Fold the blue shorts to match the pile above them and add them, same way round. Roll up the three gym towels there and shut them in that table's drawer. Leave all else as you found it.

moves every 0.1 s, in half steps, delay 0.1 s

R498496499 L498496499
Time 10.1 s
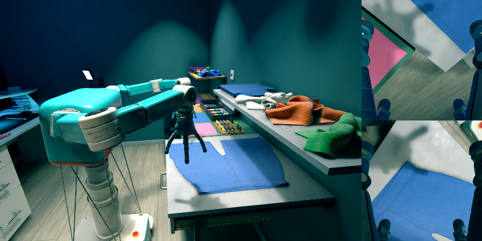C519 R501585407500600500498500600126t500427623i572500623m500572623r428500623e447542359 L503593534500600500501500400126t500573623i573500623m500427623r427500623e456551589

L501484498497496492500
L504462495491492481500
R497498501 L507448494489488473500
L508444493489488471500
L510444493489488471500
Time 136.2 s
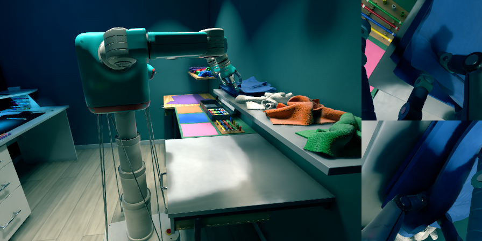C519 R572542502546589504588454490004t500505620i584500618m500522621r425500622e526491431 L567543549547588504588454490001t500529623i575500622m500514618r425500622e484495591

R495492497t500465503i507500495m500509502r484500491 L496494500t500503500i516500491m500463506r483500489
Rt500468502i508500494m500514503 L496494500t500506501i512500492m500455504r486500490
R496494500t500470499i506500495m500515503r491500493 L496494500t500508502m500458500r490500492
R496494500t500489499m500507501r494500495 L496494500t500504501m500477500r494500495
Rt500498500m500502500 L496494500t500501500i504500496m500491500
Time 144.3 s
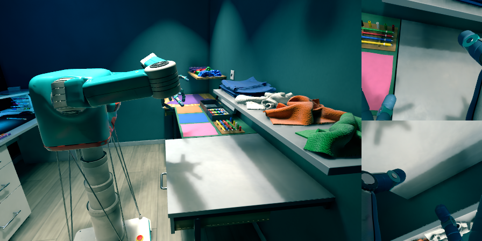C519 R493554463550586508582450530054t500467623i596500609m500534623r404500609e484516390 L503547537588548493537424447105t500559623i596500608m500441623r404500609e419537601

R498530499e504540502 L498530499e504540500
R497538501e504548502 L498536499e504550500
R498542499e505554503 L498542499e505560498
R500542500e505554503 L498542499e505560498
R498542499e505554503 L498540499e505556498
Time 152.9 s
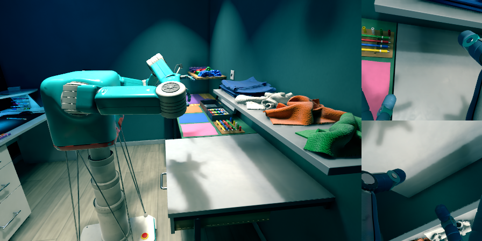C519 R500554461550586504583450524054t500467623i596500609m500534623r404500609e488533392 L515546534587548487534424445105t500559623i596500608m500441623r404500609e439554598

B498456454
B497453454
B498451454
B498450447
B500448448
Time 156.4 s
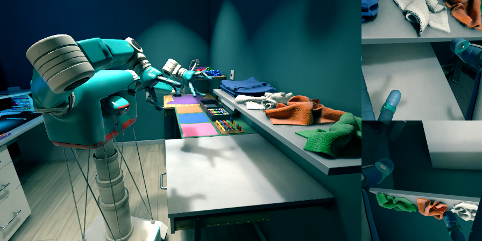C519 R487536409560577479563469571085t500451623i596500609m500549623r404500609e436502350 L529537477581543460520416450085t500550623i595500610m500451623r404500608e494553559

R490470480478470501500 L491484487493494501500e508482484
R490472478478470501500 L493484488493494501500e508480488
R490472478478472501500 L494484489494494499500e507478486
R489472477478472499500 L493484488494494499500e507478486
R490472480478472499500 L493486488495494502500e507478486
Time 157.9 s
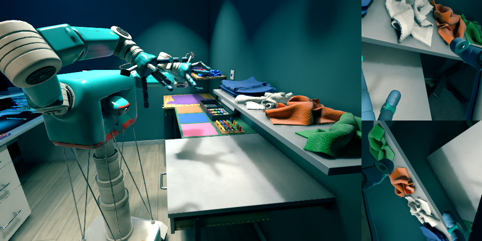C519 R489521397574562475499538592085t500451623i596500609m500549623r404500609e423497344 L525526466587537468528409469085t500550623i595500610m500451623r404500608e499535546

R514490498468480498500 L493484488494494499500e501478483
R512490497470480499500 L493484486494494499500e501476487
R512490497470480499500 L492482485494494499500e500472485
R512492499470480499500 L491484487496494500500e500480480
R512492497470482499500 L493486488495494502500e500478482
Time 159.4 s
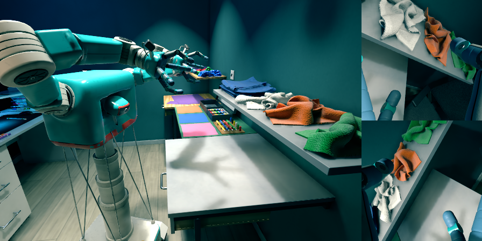C519 R501514394590537476467593517085t500451623i596500609m500549623r404500609e421497342 L520515455591534478533406490085t500550623i595500610m500451623r404500608e497515532

hold
R497496501500500500500
hold
B501500501
B506500509
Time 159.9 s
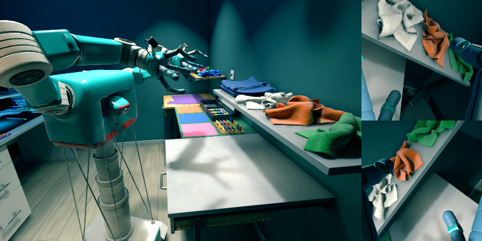C519 R502514394591534478467594508085t500451623i596500609m500549623r404500609e420497342 L520514454592534478533406492085t500550623i595500610m500451623r404500608e497514531

R500498500 B516500525
R504500500 L504500502 B527501547
B535502564
R506500505 L505500504 B539504572
B539505568
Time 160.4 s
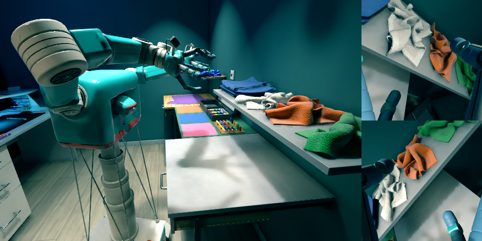C519 R520513403593534487466594505085t500451623i596500609m500549623r404500609e444497342 L532514464593534488533406495085t500550623i595500610m500451623r404500608e502514538

L499496502 B535507551
R498496499 B528509529
L496496498 B518511505
R494494495 L494496493500500500500
hold
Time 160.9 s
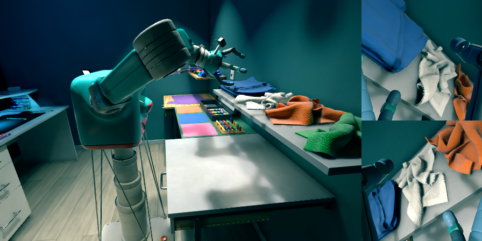C519 R551514427594535507466594497085t500451623i596500609m500549623r404500609e488497351 L549514489594534508534406503085t500550623i595500610m500451623r404500608e502514555

R488494497
hold
hold
hold
hold
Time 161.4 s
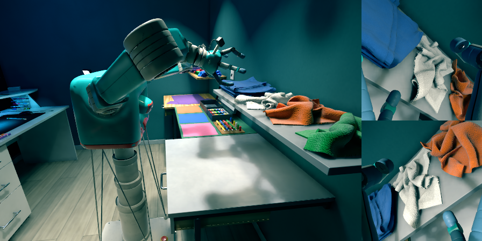C519 R549514423594534505466594498085t500451623i596500609m500549623r404500609e484497349 L549514485594534505534406502085t500550623i595500610m500451623r404500608e504514552

hold
hold
hold
R510506507501504512500t500507500m500493500 L495496502499500502500 B500500500
R521514516502506525500t500513500m500488500 L491498505e495484506
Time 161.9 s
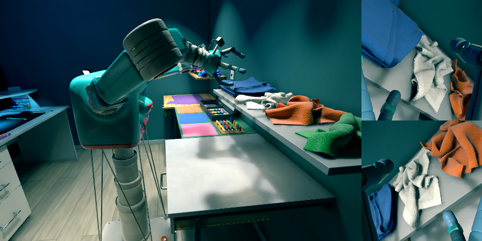C519 R548514423594534505466594498085t500451623i596500609m500549623r404500609e484497349 L548514485594534505534406502085t500550623i595500610m500451623r404500608e504514552

R527518522502506529500t500512500m500488500 L494500508500500504500e493480510
R526518519502508529500t500511500m500488500 L493496506500500504500e495484506
R525518516502508529500t500504499m500493499 L489496504500500504500e495484506
R526518519502506529500t500514496i498500501m500479494r503500503 L490498507500500504500e494484508
R526518519502506529500t500502500i500500499m500497500r500500499 L492498507500500504500e494486508
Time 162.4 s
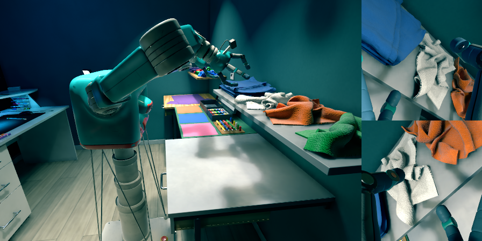C519 R555519427582558500442582503055t500466623i596500609m500534623r404500609e491496359 L546514486593537505537407502085t500550623i595500610m500451623r404500608e503510554

R527518517502508529500t500512497i499500501m500484495r502500501 L491498505500500504500e494484504
R527518517503508530500t500496502i503500497m500506502r499500499 L490498502500500504500e493482506
R526520519502508529500i503500497r497500497 L491498505500500504500e493484510
R526520519502508529500i503500497r497500497 L492496507498500504500e492484507
R528518520502506529500i502500498r497500497 L493498506498500504500e492484507
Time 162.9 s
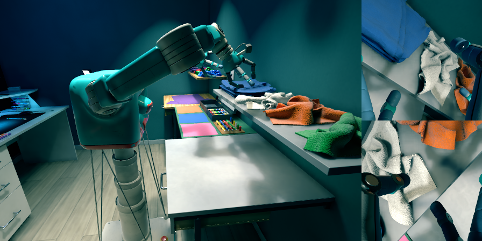C519 R563526432562579496422562509042t500471622i593500611m500527622r407500611e499497370 L545514488591541505541409502085t500550623i595500610m500451623r404500608e501505557

R527518517502506529500i502500498m500502501 L491498505500500504500e493484506
R527518517502508529500 L491496505500500504500e493484506
R527520517503508528500i502500498 L491498505500500504500e492484507
R527522517503508528500i502500498 L490498507500500504500e492486507
R524526511503506530500i502500498 L491498505500500504500e495492506
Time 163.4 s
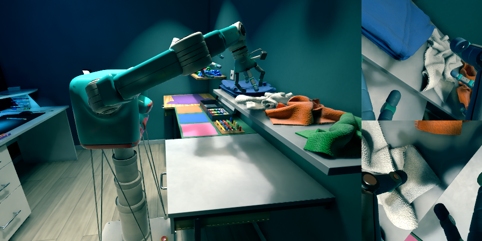C519 R571532437536593495408537516049t500469623i591500613m500531623r408500612e506500386 L543515489589545505545411502085t500550623i595500610m500451623r404500608e499501558

R519530507503504530500 L491498505500500504500e497498505
R514538502504502529500 L491498505500500504500e495494506
R511542501505500527500i504500497 L491498505500500504500e492486507
R507546499505500522500 L491496505498500504500e490484507
R505544498503500517500 L491496505498500504500e490484507
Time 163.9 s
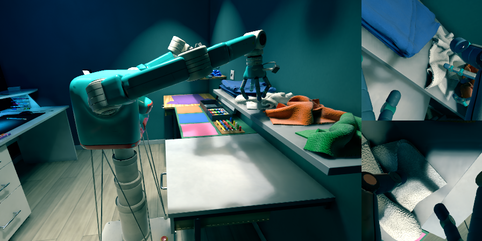C519 R575543440508600498402509519049t500469623i590500614m500531623r408500612e510507405 L541515491587549505549413502085t500550623i595500610m500451623r404500608e497498560

R504526497502500510500i503500497 L494498504
R500506500i503500497
Ri503500497
hold
hold
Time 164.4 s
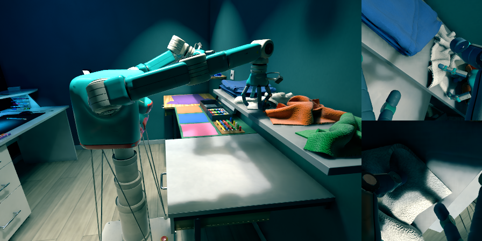C519 R576549440500600500402500519049t500469623i593500612m500531623r408500612e510512413 L540515491586550504550413503085t500550623i595500610m500451623r404500608e496496561

hold
hold
R498498499
R498500499
R498502499
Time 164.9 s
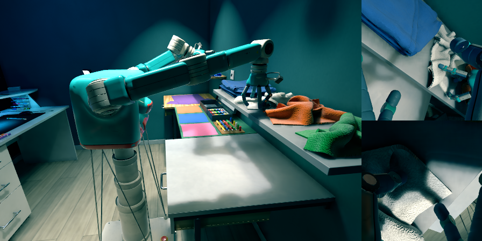C519 R576549439500600500402500519049t500469623i593500611m500531623r408500612e510512413 L540515491586550504550413503085t500550623i595500610m500451623r404500608e496496561

R498504499
R498504499
R497502501
R497502501
R498502499r496500496
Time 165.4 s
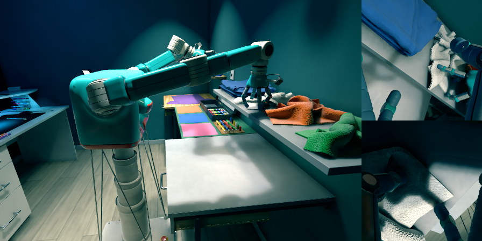C519 R576551439500600500402500519049t500469623i593500611m500531623r407500612e511512412 L540515491586550504550413503085t500550623i595500610m500451623r404500608e496496561

Rr495500496
R498502499r495500495
Rr495500495
Rr495500495
Rr498500498
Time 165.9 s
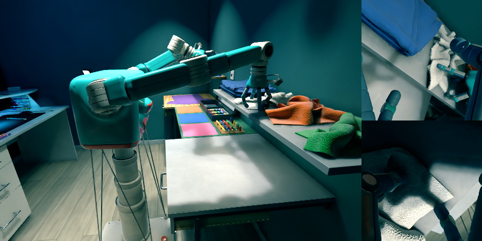C519 R576551439500600500402500519049t500469623i593500611m500531623r404500609e511512411 L540515491586550504550413503085t500550623i595500610m500451623r404500608e496496561

Rm500501500r499500499
hold
Rt500504500m500495500
R498502499r499500499
Rt500505500
R497504501t500505500m500495500
Rm500495500
Rt500504500
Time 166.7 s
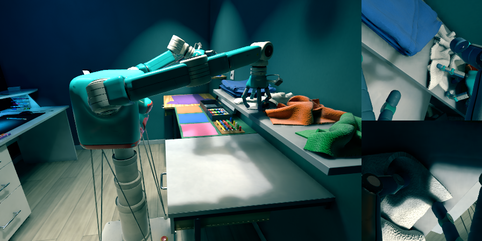C519 R576552439500600500402500519040t500474623i593500611m500527623r405500610e511513411 L540515491586550504550413503085t500550623i595500610m500451623r404500608e496496561

Rt500504500m500496500
Rt500504500m500496500
Rt500504500m500496500
Rt500504500m500496500
Rt500504500m500496500
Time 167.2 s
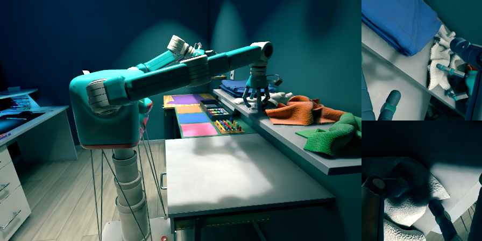C519 R576552439500600500402500519028t500479623i593500611m500521623r405500610e511513411 L540515491586550504550413503085t500550623i595500610m500451623r404500608e496496561

Rt500504501m500496501
R498504499t500504501
Rt500504500m500496500
Rt500505500m500495500
Rt500505500m500495500
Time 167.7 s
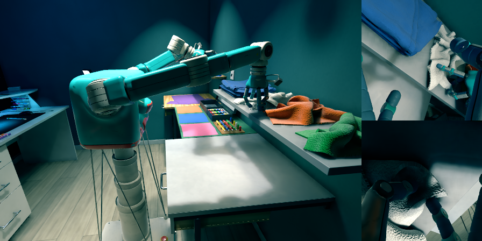C519 R576551439501600500402501519017t500485623i593500611m500516623r405500610e511512410 L540515491586550504550413503085t500550623i595500610m500451623r404500608e496496561

Rt500505500m500496500
Rt500505500m500495500
R500504500t500500499m500495500
Rm500496499
Rt500513493i501500499m500483490r500500499
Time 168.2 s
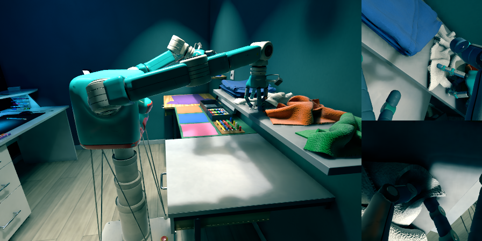C519 R576551439501600500402500519009t500490624i594500611m500512624r405500610e511512411 L540515491586550504550413503085t500550623i595500610m500451623r404500608e496496561

Rt500523485i499500501m500471477r502500502
Rt500529478i496500503m500463465r505500504
R498502499t500526480i495500504m500464466r506500504
Rt500525480i495500504r506500505
R498504499i495500504r505500504
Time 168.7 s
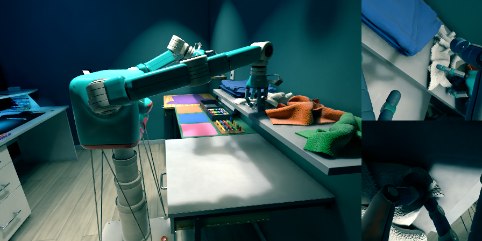C519 R576551439500600500402500519002t500494621i590500614m500510623r409500613e511513411 L540515491586550504550413503085t500550623i595500610m500451623r404500608e496496561

Rr506500504
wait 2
Rr506500504
R498506499
hold
R498504499
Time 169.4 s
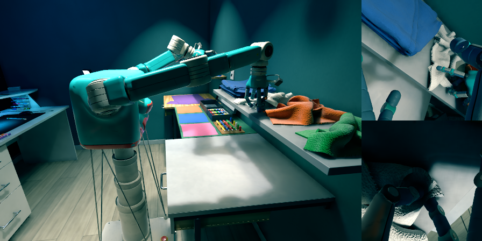C519 R576552439501600501402500519002t500494621i585500617m500510623r413500616e511513411 L540515491586550504550413503085t500550623i595500610m500451623r404500608e496496561

hold
Rr504500503
hold
Rr503500502
Rr502500501
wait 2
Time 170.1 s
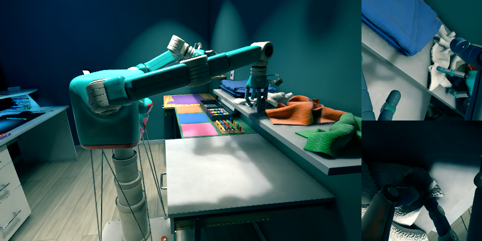C519 R576551439501600501402500519002t500494621i585500617m500510623r415500617e511513411 L540515491586550504550413503085t500550623i595500610m500451623r404500608e496496561

hold
hold
R499484497
R498472495
R496468489498500499500
R492470483497498496500
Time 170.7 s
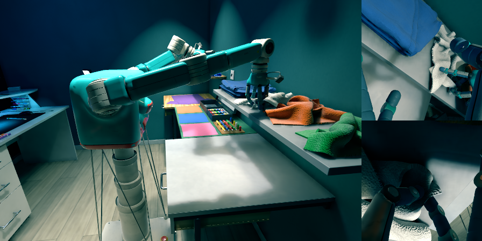C519 R576548439500600500402500519002t500494621i585500617m500510623r419500620e510511413 L540515491586550504550414503085t500550623i595500610m500451623r404500608e496496561

R490472475498496495500
R488476470498496495500
R488478468498496495500
R488480468499496493500
R487480467499496493500
